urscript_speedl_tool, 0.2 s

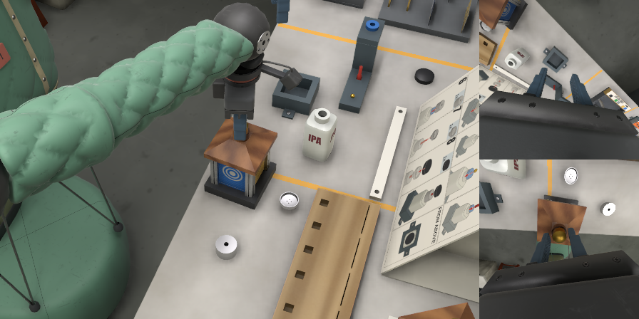R 4 910 802, 0 100 0, -5 0 -100, 35. L 76 831 1022, 1 100 0, -14 0 99, 46. Camera 1873, 0 78 62, 100 0 0

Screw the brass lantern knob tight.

speedl(in_tool([-0.001, 0.002, 0.000, 0.00, 0.00, -1.97]), a=5) # right
rq_move(174) # right
speedl(in_tool([0.000, -0.002, 0.000, 0.00, 0.00, 0.00]), a=5) # left
rq_move(149) # left
